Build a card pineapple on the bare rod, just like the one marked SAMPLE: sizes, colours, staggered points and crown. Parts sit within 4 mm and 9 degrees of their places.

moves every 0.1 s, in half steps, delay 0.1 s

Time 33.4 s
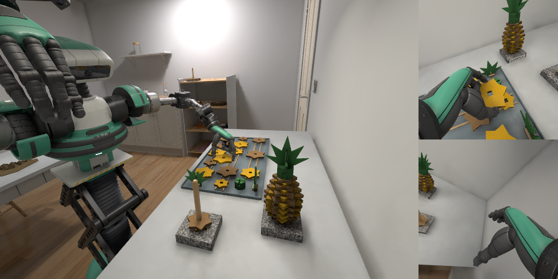C521 R444510318500600500584500445096t515488623i521606624m504606625r487607622l472604602e357513325 L507585427489591460405502530040t515490624i515413626m506456563r490459557l478459552e458544533

L466454398e555520420
L466454398501500498500m500499500r500498499e553514415
L465456400
L466454398
L466454398
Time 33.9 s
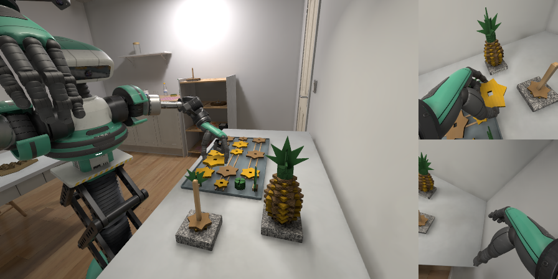C521 R444510318500600500584500445096t515488623i521606624m504606625r487607622l472604602e357513325 L499574401489591461405502530041t515490624i515413626m506455563r490457556l478458551e471548511

L466456402
L467458410
L474468428
L484476450
L491488476
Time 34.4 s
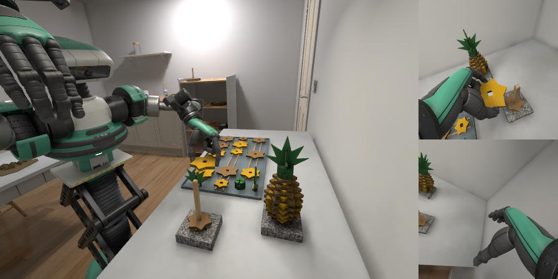C521 R444510318500600500584500445096t515488623i521606624m504606625r487607622l472604602e357513325 L492565381489591461405502531041t515490624i515413626m506455563r490457556l478458551e476547490

L497494492
hold
hold
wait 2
L494500484e501492483
L487500465502498501500
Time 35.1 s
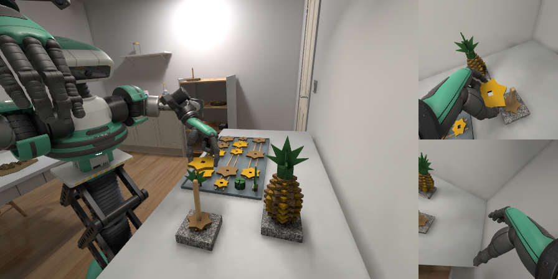C521 R444510318500600500584500445096t515488623i521606624m504606625r487607622l472604602e357513325 L492565380489591460405502530041t515490624i515413626m506455563r490457556l478458551e476546488

L480502444
L476502434
L477502441502500501500
L484502459
L493506481
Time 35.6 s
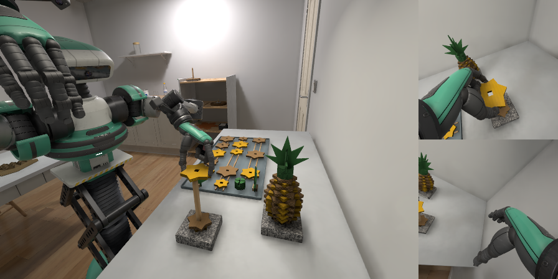C521 R444510318500600500584500445096t515488623i521606624m504606625r487607622l472604602e357513325 L487565366488592462405500530041t515490624i515413626m506455563r490457556l478458551e475546473

L498514495
L499520502
L499524502
L500538500e499510506
L498556499
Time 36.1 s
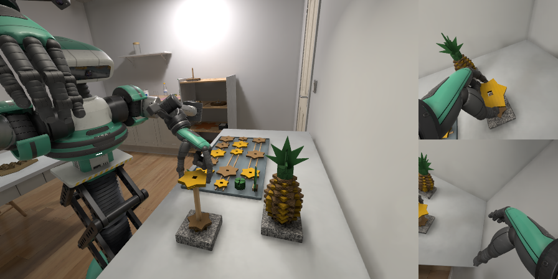C521 R444510318500600500584500445096t515488623i521606624m504606625r487607622l472604602e357513325 L486570365488592462405500530041t515490624i515413626m506455563r490457556l478458551e475548473

L497582501t499489500
L499600502
L500604500
L500598500e490536507
L499574502
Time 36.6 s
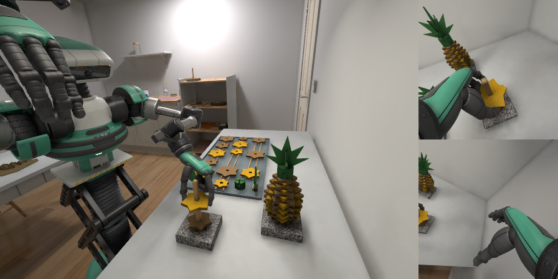C521 R444510318500600500584500445096t515488623i521606624m504606625r487607622l472604602e357513325 L486592365488592462405500530041t514490625i515413626m506455563r490457556l478458551e473557475

L499550502t501491499i500509500
L499526502t500497500i500503500
L500512500t500501500i500499500
Li500499500
Lt500502500i500498500
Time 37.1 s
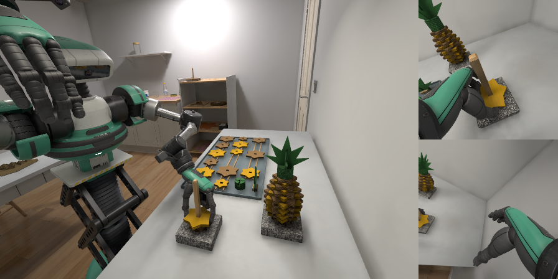C521 R444510318500600500584500445096t515488623i521606624m504606625r487607622l472604602e357513325 L486602365489592462405501530043t514491625i515412626m506455563r490457556l478458551e472560476

Lt500503500i500498500
Lt500507500i500495500m500501502r500501501l500501501
Li500496500m500501505r500501502l500500503
Lt501505500i500498500m500502507r500502506l500501504
L499490502t501505500i500497500m500501507r500501504l501502506
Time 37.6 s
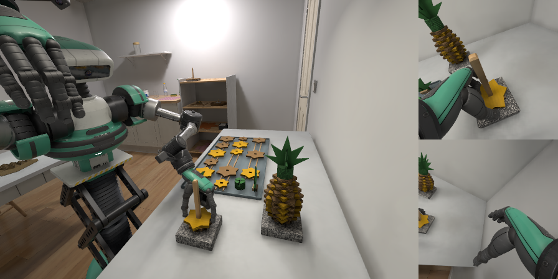C521 R444510318500600500584500445096t515488623i521606624m504606625r487607622l472604602e357513325 L486601365489592462405501530052t514498625i515407626m506456566r490458557l478458553e472560476

L500478504500498500500i500497500m500500506r500502506
L505474518t500503500r500501505l501500502
L513484539500494500500l500500502
L523496568500490500500m500500501
L535500591500488500500m500500501r500500501e506490582
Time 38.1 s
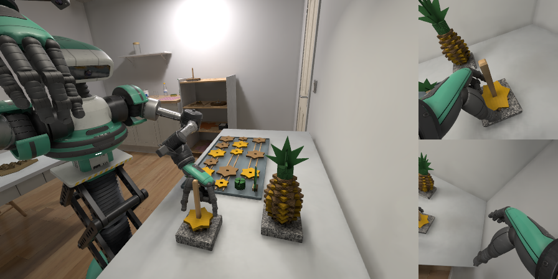C521 R444510318500600500584500445096t515488623i521606624m504606625r487607622l472604602e357513325 L488598370490592462404501527057t515503625i515404626m506456573r490460565l478460558e473559482

L545500607500486500500l501501501e502484596
L550500610502486501500e494484597
L553500609502484501500e486484595
L553502609500484500500e482478595
L553502609500484500500
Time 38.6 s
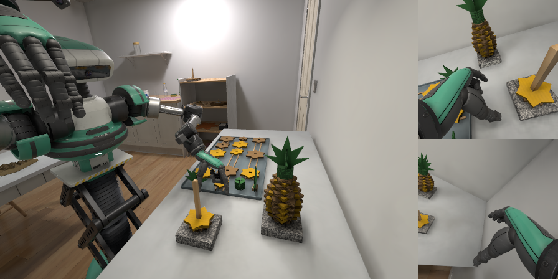C521 R444510318500600500584500445096t515488623i521606624m504606625r487607622l472604602e356513325 L500598396495592461401501514057t515503625i515404626m506456574r490460566l479461560e471555507

L553502609499486502500
R500498500 L555500610499486502500
L555500610502484501500
L555502610502484501500
L554500607500484500500
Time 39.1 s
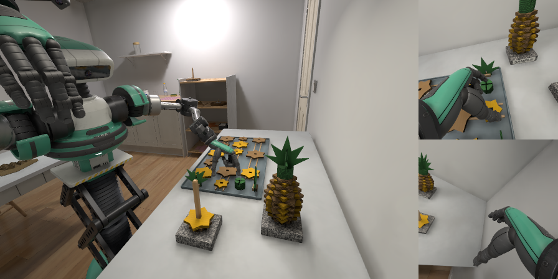C521 R444510318500600500584500445096t515488623i521606624m504606625r487607622l472604602e357513325 L513598424500592460400501501057t515503625i515404626m506456574r490460566l479461560e463549527

L555502610500484500500
L556500608500484500500
L555502610500484500500
L553500609501484498500
L553500609501484498500
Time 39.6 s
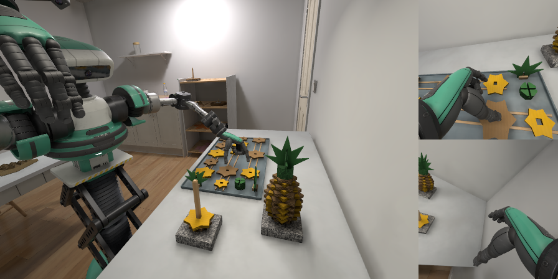C521 R444510318500600500584500445096t515488623i521606624m504606625r487607622l472604602e357513325 L527598451506592460401501488057t515503625i515404626m506456574r490460566l479461560e453541539

L554500607500486500500
L556500608500484500500
L555502610500484500500
L555502610500484500500
L555500610500484500500
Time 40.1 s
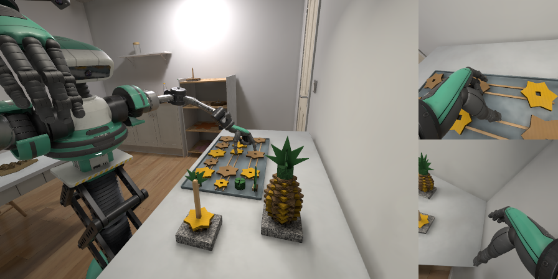C521 R444510318500600500584500445096t515488623i521606624m504606625r487607622l472604602e357513325 L540598478511592462403501475057t515503625i515404626m506456574r490460566l479461560e447536545

L555500610501484498500
L554500607501484498500
L554500607501484498500
L554500607500484500500
L555502610500484500500
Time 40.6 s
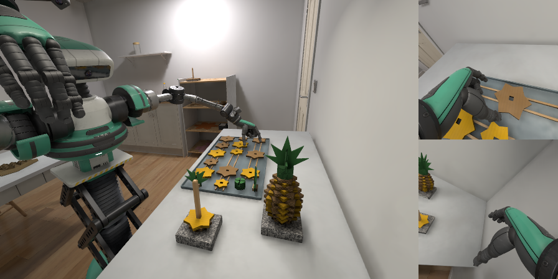C521 R444510318500600500584500445096t515488623i521606624m504606625r487607622l472604602e357513325 L554598506517592464407502462057t515503625i515404626m506456574r490460566l479461560e446536545

L556500608501484498500
L555502605501484498500
L549506598501486498500
L540514579501486498500
L526526552503488499500
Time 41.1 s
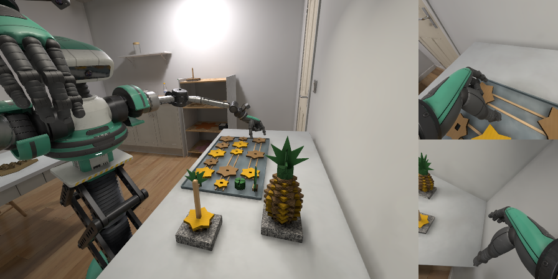C521 R444510318500600500584500445096t515488623i521606624m504606625r487607622l472604602e357513325 L567599532521591465413502451057t515503625i515404626m506456574r490460566l479461560e452541540

L514528526
hold
hold
hold
hold
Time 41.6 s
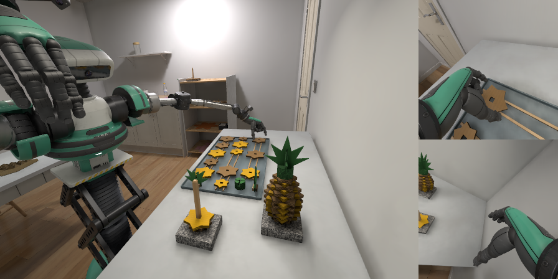C521 R444510318500600500584500445096t515488623i521606624m504606625r487607622l472604602e357513325 L569604537523592467415502448057t515503625i515404626m506456574r490460566l479461560e454544538

L496514498498498499500
L494528499
L493534501
L497528501t500499500i500502500
L498518499t500497500i500504500
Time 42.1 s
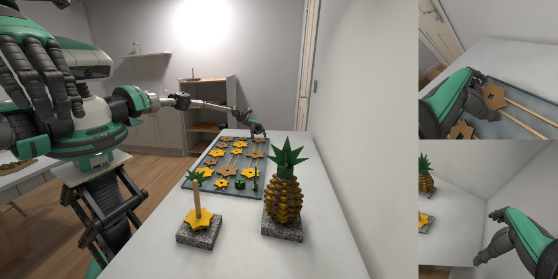C521 R444510318500600500584500445096t515488623i521606624m504606625r487607622l472604602e357513325 L568608537523591467415502447057t515503625i515404626m506456574r490460566l479461560e454545538

L498510499i500504500
Lt500497500i500504500
Lt500497500i500504500
L500498500t500497500i500504500
Lt500497500i500504500
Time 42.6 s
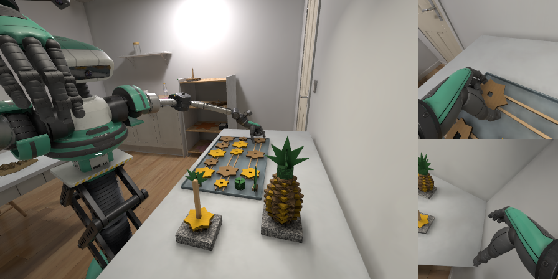C521 R444510318500600500584500445096t515488623i521606624m504606625r487607622l472604602e357513325 L568610537523591467415502447050t515498625i515410626m506456574r490460566l479461560e454545537

Lt500497500i500504500
Li500504500
L500498500t500497500i500504500
L500494500t500501500i499500500
L497480496500502500500t500497500i500504500m500500499l500500499
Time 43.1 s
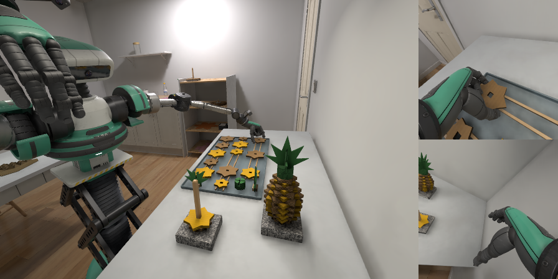C521 R444510318500600500584500445096t515488623i521606624m504606625r487607622l472604602e357513325 L568610537523591467415502447045t515495625i515415626m506456574r490460566l479461560e454545537

L493468488500504500500t500492500i500508500m500500497r500500497l500500498
L483466461500510500500t500489500i501511500l501500497
L471470435500516500500m500500497r500500497
L462474411500522500500t501488500i501512499m500500497r500500497l501499497
L456472400500526500500m500500497r500500497
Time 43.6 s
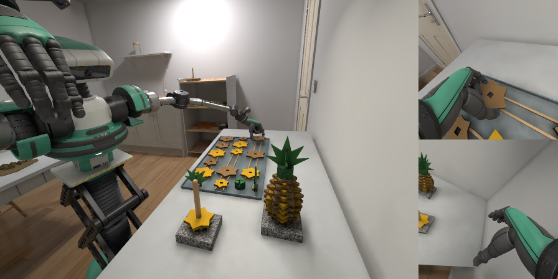C521 R444510318500600500584500445096t515488623i521606624m504606625r487607622l472604602e357513325 L564604528521592465411503454043t514494625i515416626m506456571r490460563l479461557e450540542

L454472395497528501500m500500497l500500498
L453472394497528501500i501510499m500500497r500500497l500500498
L453472392497528501500
L453470392500528500500m500500497r500499497l500499498
L455470393500528500500
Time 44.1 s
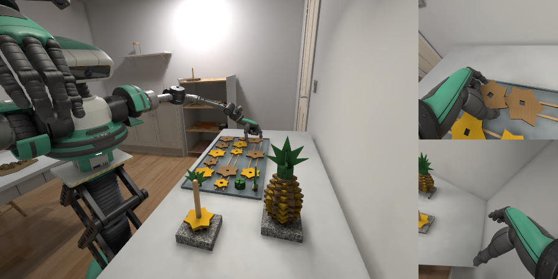C521 R444510318500600500584500445096t515488623i521606624m504606625r487607622l472604602e357513325 L553597501513591461403503475043t515494625i515417625m506456566r490460559l479460554e446535545

L455472393499528502500
L455472393497528501500m500499498r499499499l500499499
L453472392499528502500
L454472395500528500500
L455470393500528500500t502488500r500499499l500499499
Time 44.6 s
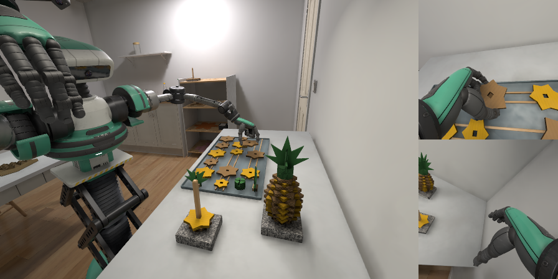C521 R444510318500600500584500445096t515488623i521606624m504606625r487607622l472604602e357513325 L542590474503591460400502499043t515494625i515417625m506455563r490459557l478459552e448536543

L455470393498528499500
L455470393500528500500
L454472395499526502500
L455472393499526502500e538522461
L453472392498528499500
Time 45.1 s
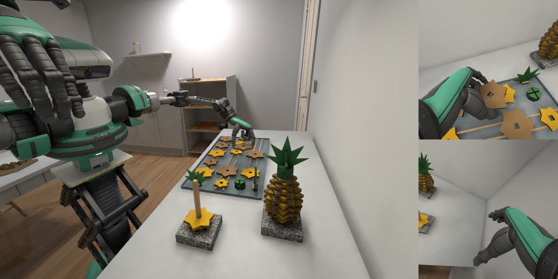C521 R444510318500600500584500445096t515488623i521606624m504606625r487607622l472604602e357513325 L530583448493591460402502521043t516494625i515417625m506455563r490458556l478458551e456542537

L455470393498528499500
L454472395500528500500
L455472393500528500500
L455472393500526500500
L455472393500526500500
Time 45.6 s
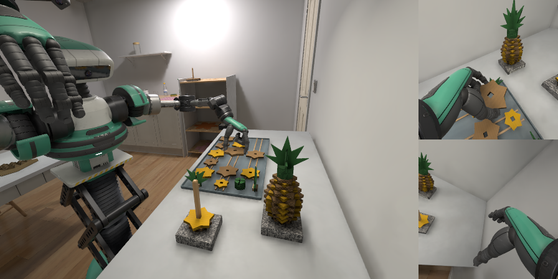C521 R444510318500600500584500445096t515488623i521606624m504606625r487607622l472604602e357513325 L519576421484591463410502544043t516494625i515417625m506455563r490458556l478458551e466548522

L453470392498526499500
L455470393498528499500e533504416
L454472395500528500500
L454470395501526498500
L455474397498524499500
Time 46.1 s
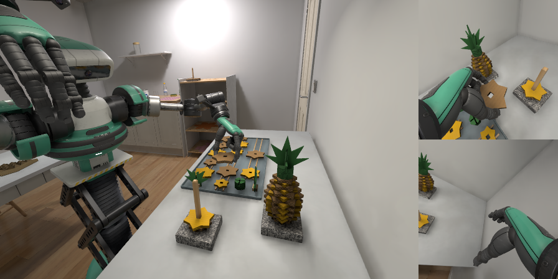C521 R444510318500600500584500445096t515488623i521606624m504606625r487607622l472604602e357513325 L508570394475591468423502564043t516494625i515417625m506455563r490458556l478458551e474550500

L459474404498524499500
L468480423498520499500
L476484447500512500500
L488492474500506500500
hold
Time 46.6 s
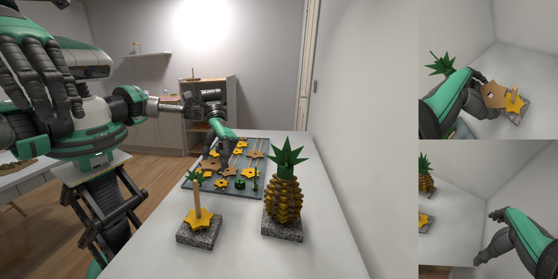C521 R444510318500600500584500445096t515488623i521606624m504606625r487607622l472604602e357513325 L499565375470591472434502576043t516494625i515417625m506455563r490458556l478458551e475549484

hold
hold
hold
L485500489501498498500
L472500476504498497500
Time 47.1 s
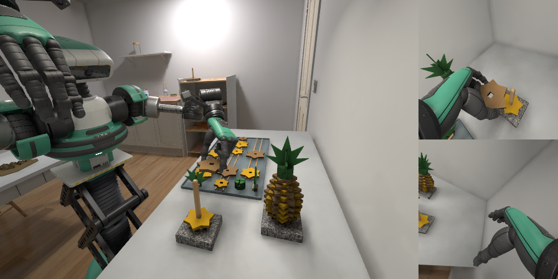C521 R444510318500600500584500445096t515488623i521606624m504606625r487607622l472604602e357513325 L499565374470591472435502576043t516494625i515417625m506455563r490458556l478458551e475549483

L454502461504500495500e501488470
L448502456504500495500
L452504460504498495500
L467502471504498497500
L484508486
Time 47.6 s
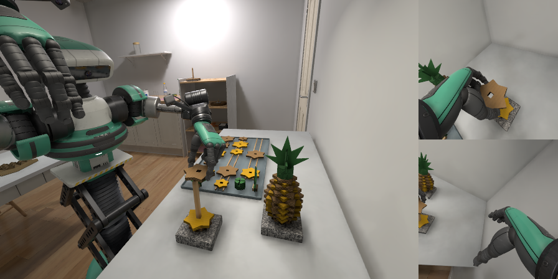C521 R444510318500600500584500445096t515488623i521606624m504606625r487607622l472604602e357513325 L489565365474593475434501575043t516494625i515417625m506455563r490458556l478458551e475547476

L495516497
L499522502
L499524502
L500534500
L500552500
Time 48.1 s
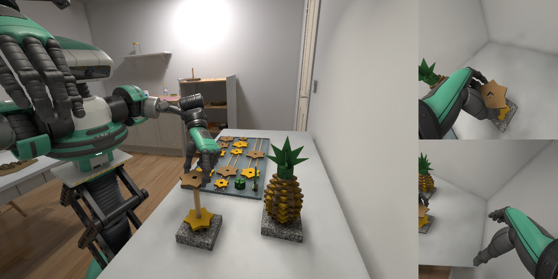C521 R444510318500600500584500445096t515488623i521606624m504606625r487607622l472604602e357513325 L487570364474593475434501575043t516494625i515417625m506455563r490458556l478458551e475550476

L500576500
L500592500
L499598502e491538509
L499590502e491530509
L500566500
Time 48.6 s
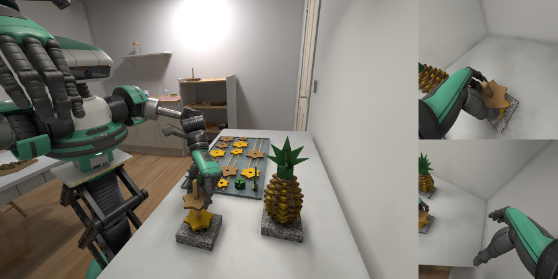C521 R444510318500600500584500445096t515488623i521606624m504606625r487607622l472604602e357513325 L487590364474593476434501575042t516494625i515417625m506455563r490458556l478458551e473558478

L500546500t500492500i500508500r500499500
L498524499t500497500i500503500
Lt500501500i500499500r500501500
L500500500i500499500r500501500
Lt500502500i500498500
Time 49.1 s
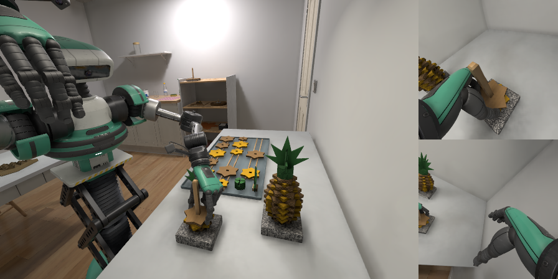C521 R444510318500600500584500445096t515488623i521606624m504606625r487607622l472604602e357513325 L487599364474593476434501575044t516495625i515415625m506455563r490458556l478458551e472561478

Lt500502500i500498500
Lt500506500i501493500m500500502r500500501l500501501
Lt499510500i500489500m500501506r500502503l500500503
Lt499507500m500500506r500501506l500501504
Lt499502500m500500506r500501504l501502506
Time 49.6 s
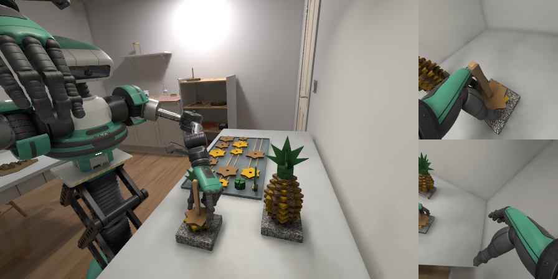C521 R444510318500600500584500445096t515488623i521606624m504606625r487607622l472604602e357513325 L488599364474593476434501575057t515503625i515406625m506456567r490460558l478458553e472561478

L499492502t500500499i500498500m500500505r500500503
L501480503m500501505r500500502l500501502
L511474510t500501500i500499500r500500502l500500502
L526482525500496500500t500501500r500500502
L543494549500494500500r500500502
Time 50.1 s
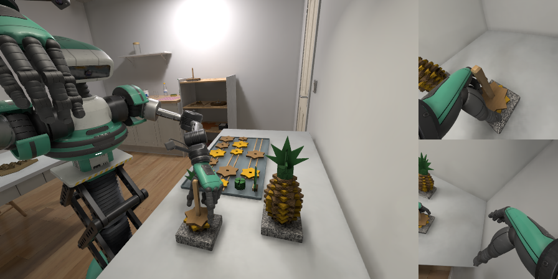C521 R444510318500600500584500445096t515488623i521606624m504606625r487607622l472604602e357513325 L489596365474593476434501575060t515505624i515402625m506457574r490460563l478460558e473560480

L554500574499492502500r500500502
L554500592499490502500r500500502l501501501
L544502604499490502500e495488595
L535502609500490500500
L533504613500490500500
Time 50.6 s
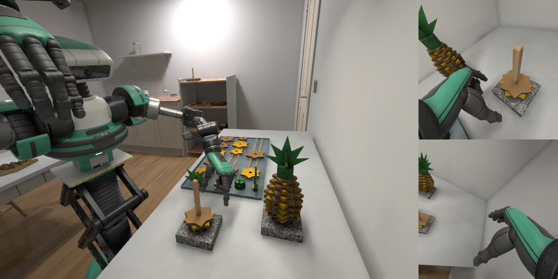C521 R444510318500600500584500445096t515488623i521606624m504606625r487607622l472604602e357513325 L500596386476593473428502569060t515505624i515402625m506457574r490460566l479461560e472558500

L531504612499490502500
L531502612499490502500
L531502612499490502500
L531502612499490502500
L529504613499490502500
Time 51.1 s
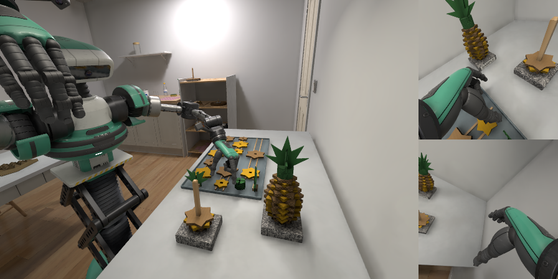C521 R444510318500600500584500445096t515488623i521606624m504606625r487607622l472604602e357513325 L508596414478593470422502563060t515505624i515402625m506457574r490460566l479461560e464552523

L529504613499490502500
L531504612499490502500
L533502613500490500500
L531502612500490500500
L530502611499490502500
